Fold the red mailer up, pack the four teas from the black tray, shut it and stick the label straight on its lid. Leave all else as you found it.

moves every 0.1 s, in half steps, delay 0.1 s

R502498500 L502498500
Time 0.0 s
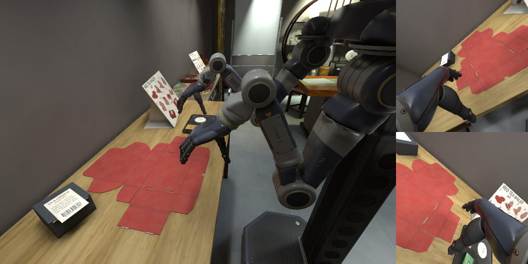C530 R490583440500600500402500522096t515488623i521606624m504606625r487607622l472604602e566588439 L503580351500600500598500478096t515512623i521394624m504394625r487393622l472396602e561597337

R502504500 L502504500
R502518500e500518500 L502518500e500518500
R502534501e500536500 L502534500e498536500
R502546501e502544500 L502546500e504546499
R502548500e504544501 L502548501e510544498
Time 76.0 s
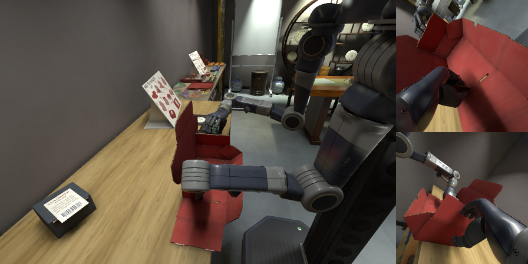C530 R514604417472577442467436430060t515509625i520583625m504585625r487585622l472588609e603592432 L494626356478597505479500402000t517459623i523447624m503447624r488447620l473447609e569590330

R478520468507462496500t500503500m500499500r500496500l500496500
R488528466511486495500t500514499i500493500m500496500
R494532467519498495500t501526496i500486499m500493499
R495528472527502493500t502529494i500484498m500490499
R496520483521502495500t500490501i500503500m500500501
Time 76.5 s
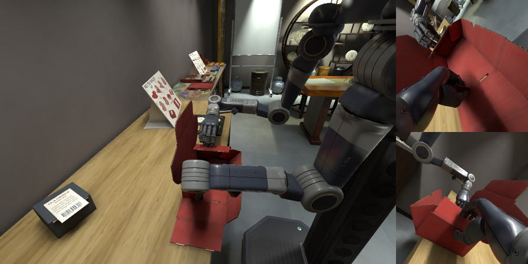C530 R511610410489584446483445418038t515524623i521576625m504578625r487581622l473583609e590589442 L494626356478597505479501402000t517459623i523447624m503447624r488447620l473447609e569590330

R499514486510500498500t499485502m500504501
Rt499483502i500509501m500506501
R498512490t500493500i500504500m500506502
Rt500500499i501500500m500507503
Rt500503500i500498500m500507503 L501518496
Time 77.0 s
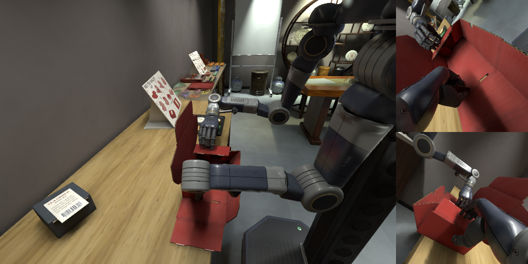C530 R510611409489587452483450415054t515511624i521582625m504578623r487581622l473583609e590589442 L494626356478597505479500402000t517459623i523447624m503447624r488447620l473447609e569590330

Rt500502500m500507503 L501512496
Rm500506503 L501506496
L501500496500498498500t502473487i497515493m501507497r500501500l500501500
Lt501488496i498507498m501503499
Rm499501502 L501500498t500501500i500500499m500500499r500499500l500499500
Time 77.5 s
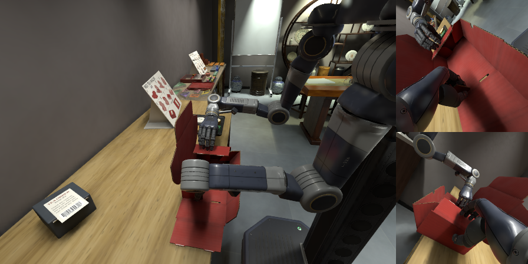C530 R510611409490587451483450415055t515513624i521581626m504584626r487581622l473583609e590589442 L494626356479598505479500402000t517458623i522446625m503447625r488446620l473447609e569591330

R503506497m500499501 L501500498t500502500i501499500m500499500r500498500l500498500
Rm500498501 Lt500503499i501498499m499497499r500497500l500496500
Rm500497500 Lt500503500i501496500m500496500r500496500l500495500
Rm500496500 Lt499510500i500490500m500489500r500490500l500490500
Rm500495500 Lt499510501i499491501m500491501r500491501l500492500
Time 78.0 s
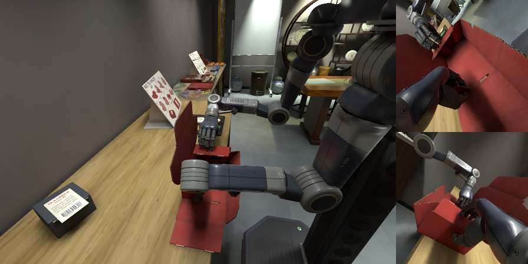C530 R510611409490587452483450415055t515513624i521581626m504585626r487581622l473583609e590589442 L494626355479598504479500402006t517464623i524442625m503442624r488442620l473442609e569590329

Rm500494500 Lt499507501i498494501m501494501r500493501l500492500
Rm500494499 Lt499503501m501498501l499494500
Rm500493499 Lt499502500i499497500m500498500r500498500l499495500
Rm501493499 L500484500t500510500i499487500m500490500r500490500l499489500
Rm501492499 L500462500t500518500i499477499m500482500r500487501l500483500
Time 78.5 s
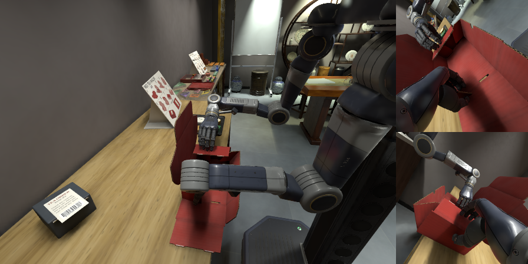C530 R510611408490587452483450415054t515513624i521580625m503584626r487581622l473583609e590589442 L494625355480598504479500402026t515474624i521433625m504433625r487433621l473430609e569590329

L502438500t500524501i500476500m500482501r500481501l500480499
Rm501491499 L502424501t500510501i500498501m500495501r500498500l500488499
L509426504500490498500t500501500i500503500m500498500r500496499l500499500
Ri500499499m501490498 L520438505499476494500t500504499i500496499m500491499r500490499l500497499
L539460509500452490500t500511499i500486499m500485499r500483500l500493497
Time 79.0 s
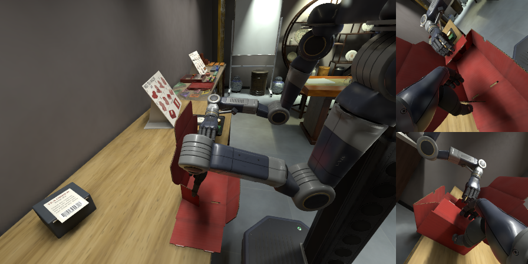C530 R510611408490587452483450415054t515513624i521580625m504583626r487581622l473583609e590589442 L496607356481598502488500401064t515493625i521414625m504414626r487414622l472410609e566590330

Rm500489498 L554482511499428486500i500489500
L563494513498418484500i500495500l500496498
Ri500501501 L563494515500416484500m500499500l500499500
Rm501489499 L563494513500416484500
L561496514500416484500t500499500
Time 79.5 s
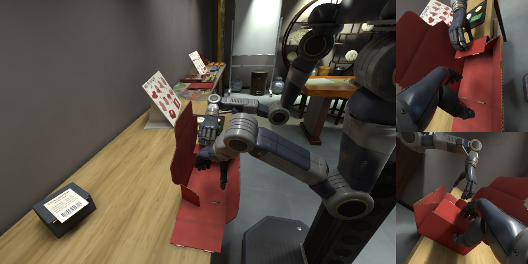C530 R510611408490587452483450415053t515513624i521580625m503582625r487581622l473583609e590589442 L511604359495600493551497414086t515504624i521403625m504403625r487402622l472403606e585592326

Rm501489499 L557502513501420485500l500499500
L550512512499428488500
Rm501488499 L535530510500446490500
Rm501488498 L523548509501468496500
L512554507500482498500e524490471
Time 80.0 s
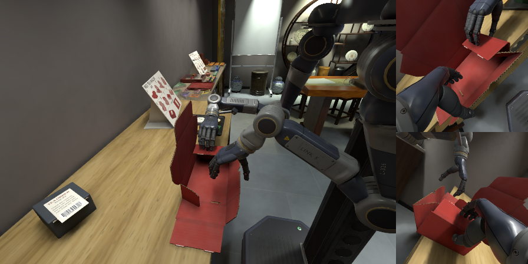C530 R510611408489587451483450415053t515513624i521580626m504582625r487581622l473583609e590589442 L524610362511599495592488462085t515503624i521403625m504403625r487402622l473403606e601589315

L506552507500486500500e515492478
L498544507
L493538506t500501500
L491532504
L491528504500498500500
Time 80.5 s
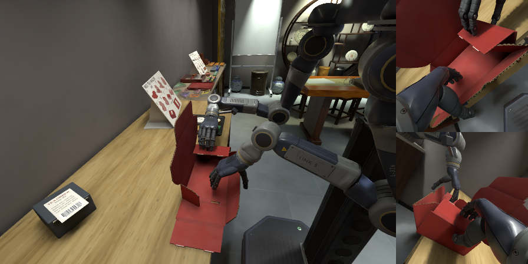C530 R510611408489587451483450415053t515513624i521580626m504581625r487581622l473583609e590589442 L524621363511599496594488467086t515504624i521403625m504403625r487402622l473404606e603588312

L495522503500498498500
Rm500488499 L499516502499500496500
L498512500497500495500
L498514500497500495500t500497501
L500516498
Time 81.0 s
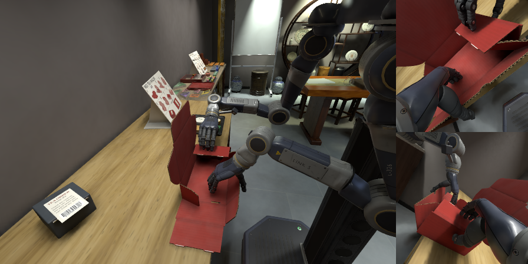C530 R510611408489587452483450415051t515513624i521580626m504578625r487581622l473583609e590589442 L522625364514599495594485468088t515506624i521403625m504404625r487402622l473404606e601588313

Rm500492498 Lt500495501i500502500m500500501r500502500l499500500
Rm500493499 L501514498499500494500t500491502m500502501r500507500l500505502
Rm500494499 L500514498496502491500t500486502i500505501m500503501l500504502
Rm500495499 L498514499496502491500t501479502i500509502m500505501
Rm500497499 L498514499496502491500t501473500i500513501m500507500
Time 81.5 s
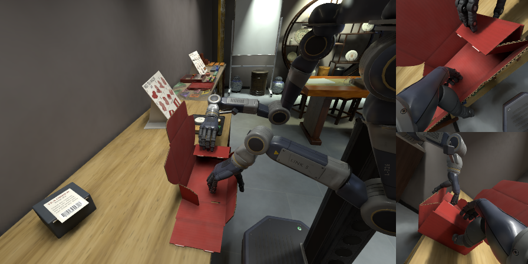C530 R510612408490587452483451415050t515513624i521580626m504576625r487581622l473583609e590589442 L521624364514599495593485467078t515499625i521405626m504407625r487409622l473408608e600589314

Rm500498499 L500516498495502489500t501472498i500515501m500507500
Rm501499499 L501516498495502489500t501484499i500512501m500504500
Rm501499500 L503516497495502489500t501487496i500519498m500513499r500508500l500507501
Rm501500500 L505516497495502489500t500496498i500516499r500514500l499511501
Rm499500500 L505516497495502487500t500501499i500512499m500506500r500510500l499507501
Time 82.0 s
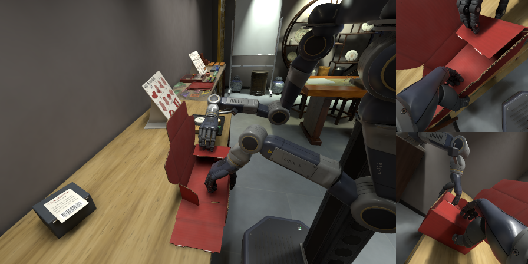C530 R510612408490587452482451414051t515513624i521580626m505577625r487581622l473583609e590589442 L519624365518598494592481466037t516471623i521418626m504421625r487414622l473413609e597590317

Rm499501500 L501512498495502489500t499507501i500502500r500505500l500504500
L501510498493504489500t499519501i500490500m500490501r500493500l500494500
Rm500501501 L501510498494504491500t499510501i500497500m500499500r500501500l500501500
Rm500501501 L500510498496502491500t500513500i501489500m500492500r500496500l500497499
Rm500502501 L498510499496502491500t500502500i501492501m500495501r500501499l500500499
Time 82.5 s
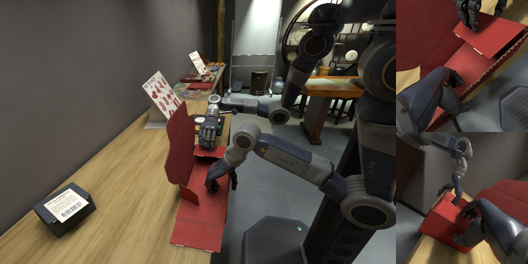C530 R510612409490587452482451415051t515513624i521580626m504579625r487581622l473583609e590589442 L519625365523597491590475465047t515486624i521425624m504422624r487419622l472417610e593591319

L498510499496504491500t500502500i501488501m500492501r500498499
L498510499496504491500t500498500m500493502r500501500l500502500
Rm500501500 L498510499496504491500i500486501
L496510499496504491500i500492502m500495502r500502500l500503500
L494510501495502489500t500496500i500491502m500496502r500502500
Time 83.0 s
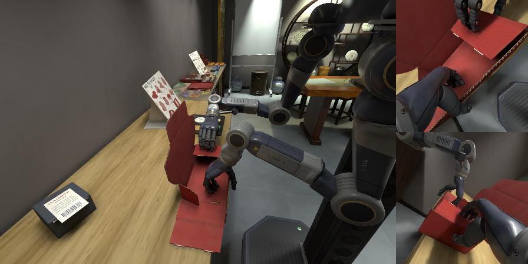C530 R510612409490587452482451415052t515513624i521580626m504580625r487581622l473583609e590589442 L518624365529595488588469463050t515488624i521426624m504422624r487419622l472417609e589591322

L494510501495504489500i500489501
Lt500496500i500487501
L500510498i500485501m500493502
L500510498497500497500t499497500i500483501m500492502
Li500482501m500491503
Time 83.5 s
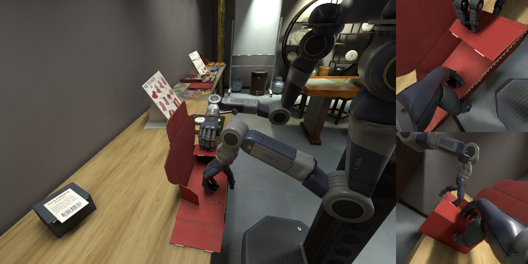C530 R510612409490587452482451415053t515513624i521580626m504581625r487581622l473583609e590589442 L517624365532594486585465462045t515486624i521428625m504424624r488420622l472419609e585592324

Li500481501
Li500481501m499491503
R498502499502500500500t500503500i500498500m500498500r500497500l500498500 Li500480500m499491502
R497506495517500496500t500505500i500495500m500495500r500495500l500496500 Li501480500m499490502
R494514491537500493500l500496500 Li501479500
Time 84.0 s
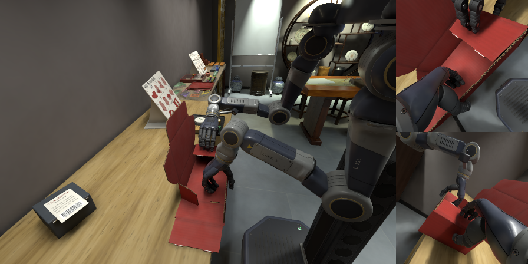C530 R510612409490588454481453414051t515514624i521579626m504581625r487579622l473582609e590589442 L517624365532593485585464462045t515484624i521425625m504423625r488420622l472419609e585592325

R491518490547500491500t500506500m500499500r500496500l500495500 L500514498t500500501i501478500m500490502
R494518491545500489500t500505499 Lm500490502
R497514495529500493500t500507499i500496500m500498500r500497500l500497500 Li501477499m499489502
R498508499i500496499r500496500l500496500 Li501477499
Rm500497500 Lt500500499i501476499
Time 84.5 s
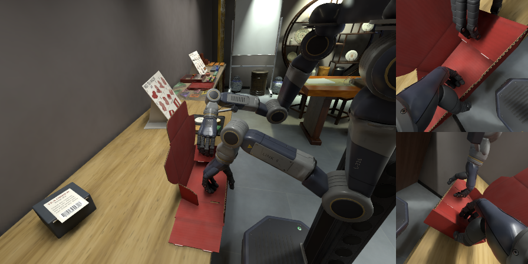C530 R510616408497599486480485403041t515520624i521575625m504577625r487574622l472576609e586587443 L517624365532593485585465462047t515485625i521424625m504422625r488420622l472419609e585592325

Rt500505500i500496500m500497500r500497500l500497500
Ri500497500 Li501476498
Rt500503500i500498500m500498500
Rt500502500i500499500m500499500 Lt501500500i501476498
R498508500506500499500t500506499i500497500 Lm500489501
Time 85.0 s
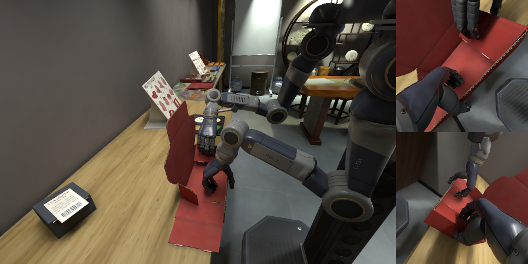C530 R510616408496599486480486403039t515520624i521574625m504576625r487571622l472572609e586587443 L517624365532594486585465462049t515486624i521421625m504421626r487420622l472419609e585592325

R498518500519500495500 Li501477499
R496524499527500493500t500507499i500495499m500497499r500498499l500498500 Lt500499500
R496528499519500495500m500497499
R496530501509500496500t500505499l500498500 Lm500491501
R497530503501500498500t500506499i500497500m500498500
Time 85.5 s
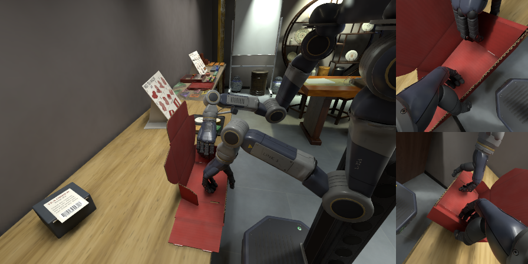C530 R509620409500600502479502402032t515524624i521570625m504573625r488569621l472570609e584587443 L517624365532594486585465462050t516486624i521421625m504420625r488420622l472419609e585592325

R497522505t501507499i500496500m500498500 Lt499499500m500492501
R498512511496500501500t501508499m500498500l500499500
R499504513t501509498i499495499m500497500l500498500
R499502513t500508498i499494499m500497500l500498500 Lm500493501
R498500511498500500500t500507498i499492498m500497499r500499500l500497500
